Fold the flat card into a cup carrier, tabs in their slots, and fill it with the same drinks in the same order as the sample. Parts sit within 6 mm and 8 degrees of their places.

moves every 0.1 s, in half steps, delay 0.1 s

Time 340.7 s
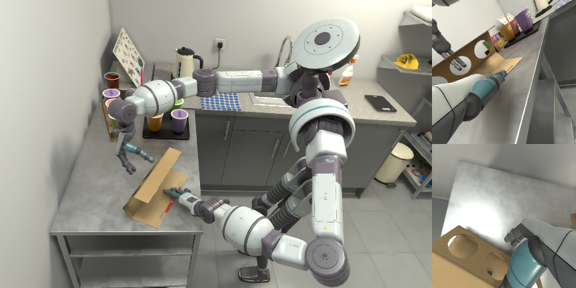C539 R450727483570568477436573521119t522486651i530629654m506630654e508670574 L504774462485598513571519432035t573372592i537323619m506310626e609689365

hold
R496504498
R496504500
R496504500
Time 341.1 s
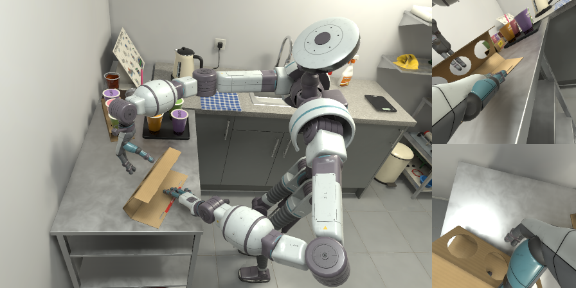C539 R450727483570568477435573521119t522486651i530629654m506630654e508670574 L504774462485598513571520432035t573372592i537323619m506311626e608689365

Lm500517516
hold
hold
hold
hold
hold
Lm500516515
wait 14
Lm499517516
hold
hold
hold
hold
hold
hold
hold
Lm500516516
hold
hold
hold
Lm499516515
hold
hold
Lm500517515
hold
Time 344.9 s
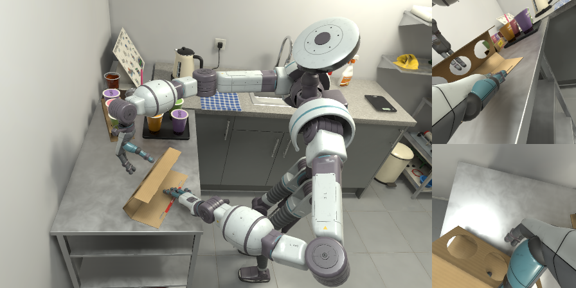C539 R450727483570568477435573521119t522486651i530629654m506630654e508670574 L504774462485598512571519432035t573372592i537323619m506310625e608689365

hold
Lm500518517
hold
hold
hold
hold
Lm499518518
hold
hold
hold
hold
Lm500517516
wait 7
Lm500517515
hold
hold
